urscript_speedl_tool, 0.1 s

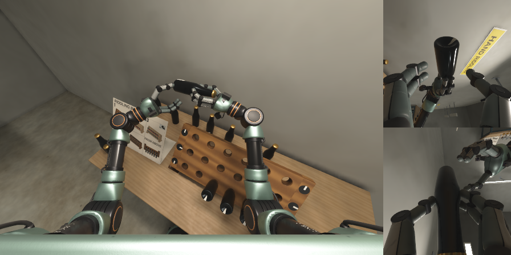R 27 365 483, -82 -13 56, -56 -4 -83, 40, tips 0 -29 145, 12 31 146, -12 26 146. L -72 387 479, 84 -19 51, -21 -98 -3, 74, tips 0 46 145, 12 -45 147, -12 -45 147. Base. Head 0 52. Camera 862, 0 78 62, 100 0 0

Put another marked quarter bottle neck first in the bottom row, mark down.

speedl(in_tool([-0.005, 0.021, -0.001, -0.11, 0.03, -0.65]), a=5) # right
rq_move(203) # right
set_thumb([0.000, 0.000, 0.000]) # right
set_index([0.000, 0.000, 0.000]) # right
set_middle([0.000, 0.000, 0.000]) # right
speedl(in_tool([-0.007, 0.012, -0.020, 0.09, -0.03, -0.11]), a=5) # left
rq_move(106) # left
set_thumb([0.000, 0.000, 0.000]) # left
set_index([0.000, 0.000, 0.000]) # left
set_middle([0.000, 0.000, 0.000]) # left
set_base([0.000, 0.000, 0.00])
set_head([0.00, 0.00])
